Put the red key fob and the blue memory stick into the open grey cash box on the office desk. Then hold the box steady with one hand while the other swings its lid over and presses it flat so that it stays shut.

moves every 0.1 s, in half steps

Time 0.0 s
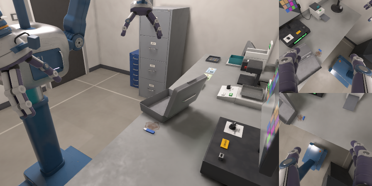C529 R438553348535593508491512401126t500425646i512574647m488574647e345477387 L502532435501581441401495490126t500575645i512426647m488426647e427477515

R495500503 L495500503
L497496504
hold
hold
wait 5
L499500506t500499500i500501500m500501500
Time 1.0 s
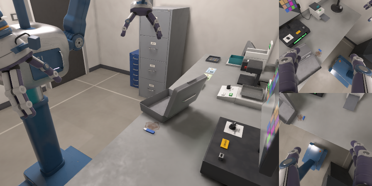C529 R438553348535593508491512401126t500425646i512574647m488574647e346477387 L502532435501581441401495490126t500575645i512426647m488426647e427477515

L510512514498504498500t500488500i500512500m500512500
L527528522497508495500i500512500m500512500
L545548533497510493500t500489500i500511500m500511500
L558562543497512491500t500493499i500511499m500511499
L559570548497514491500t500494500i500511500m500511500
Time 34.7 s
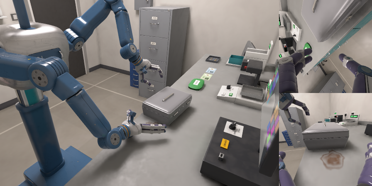C529 R510626419565513575576500435126t500398626i512602629m488602629e418555392 L524607490565575514425566498070t500544644i512457645m488457645e457501533

hold
hold
hold
hold
hold
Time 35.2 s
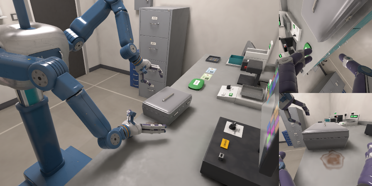C529 R510626419565513575576500435126t500398626i512602629m488602629e418555392 L524607490565575514425566498070t500544644i512457645m488457645e457501532

hold
hold
hold
hold
hold
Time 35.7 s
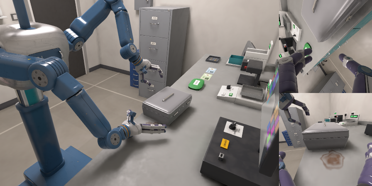C529 R510626419565513575576500435126t500398626i512602629m488602629e418555392 L524607490565575514425566498070t500544644i512457645m488457645e457501532

done
